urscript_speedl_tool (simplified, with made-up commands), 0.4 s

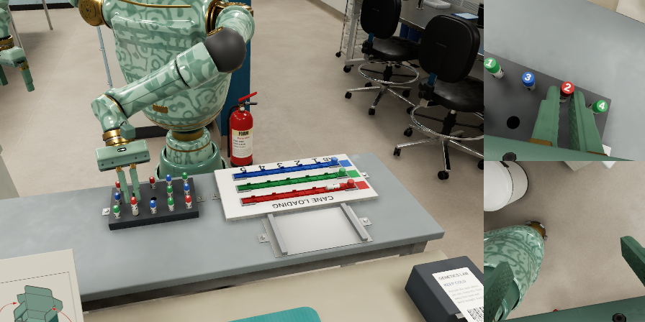R -735 492 1138, 0 100 0, -92 0 40, 110. L -246 547 637, 24 76 -61, -93 0 -37, 11. Base. Camera 1457, 0 57 82, 100 0 0

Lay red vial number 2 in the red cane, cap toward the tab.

right: speedl(in_tool([0.000, 0.000, 0.000, 0.00, 0.00, 0.00]), a=5)
right: rq_move(0)
left: speedl(in_tool([0.069, -0.060, -0.052, 0.00, -0.34, -0.46]), a=5)
left: rq_move(255)
set_base([0.000, 0.000, 0.000])
